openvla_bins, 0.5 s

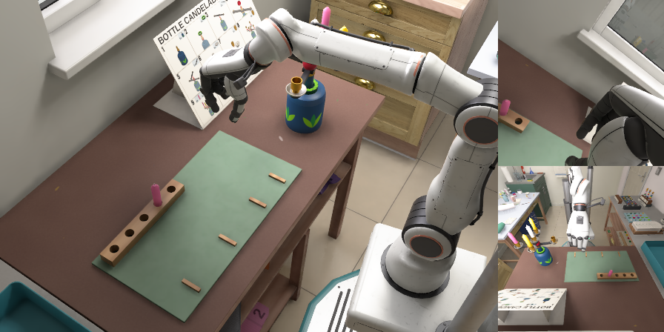R -59 -133 1316, 0 67 75, -80 -45 40, 18, tips 21 39 176, 22 95 178, 9 61 105, -14 57 94, -30 56 84. Camera 1934, 1 -66 -75

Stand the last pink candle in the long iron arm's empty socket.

59 190 131 128 117 115 32 128 128 128 128 128 128 128 128 128 128 128 128 128 128 128
